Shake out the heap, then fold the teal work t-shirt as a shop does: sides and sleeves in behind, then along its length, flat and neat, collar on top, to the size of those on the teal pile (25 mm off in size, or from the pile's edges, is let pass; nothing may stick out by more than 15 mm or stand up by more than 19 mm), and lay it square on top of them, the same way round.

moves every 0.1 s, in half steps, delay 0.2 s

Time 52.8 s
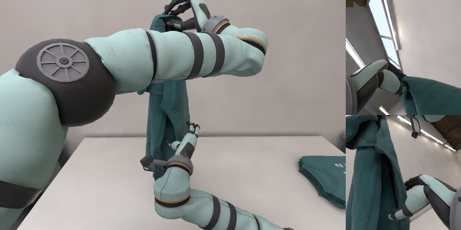C529 R502576354475526593575445535069t513499604i518581605m504580605e560608288 L494497363416515553500596473001t511472605i518459605m503458607e469514291 E500528

Rt500505500i500495500m500495500
Rt500505500m500495500
Rt500505500i500496500m500495500
Rt500505500i500495500m500495500
Rt500505500m500495500
Rt500505500i500495500m500495500
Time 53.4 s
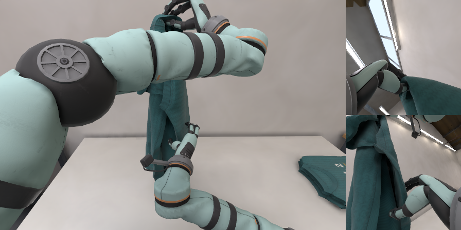C529 R502576354475526593575445535059t513504604i518576605m504575605e560608288 L494497363416515553500596473001t511472605i518459605m503458607e469514291 E500528

Rt500505500i500495500m500495500
Rt500505500i500495500m500495500
Rt500504500i500495500m500495500
Rt500504500i500495500m500495500
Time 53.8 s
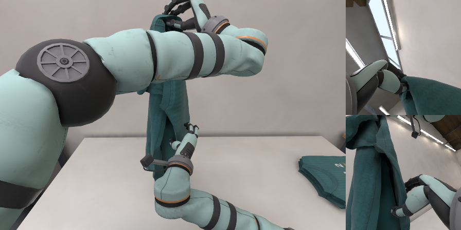C529 R502576354475526593575445535048t513509604i518570605m504569605e560608288 L494497363416515553500596473001t511472605i518459605m503458607e469514291 E500528

Rt500504500i500495500m500495500
Rt500504500i500495500m500495500
Rt500504500i500495500m500495500
Rt500504500i500495500m500495500
